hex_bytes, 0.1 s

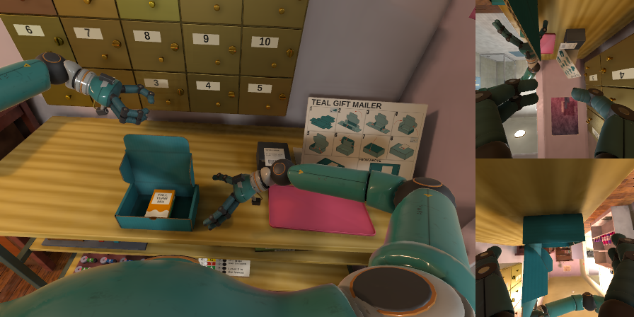R -57 572 460, -84 54 2, -3 0 -100, 126, tips 0 -90 136, 12 89 137, -12 89 137. L -221 335 575, 90 43 2, 2 -8 100, 46, tips 0 32 130, 12 -31 130, -12 -31 130. Base. Camera 651, 3 66 75, 100 -4 0

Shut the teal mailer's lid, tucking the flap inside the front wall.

8017F680D7FE7D77FF0008008008008008008008008008007EC81581B7FE7DB806A23800800800800800800800800800800800800
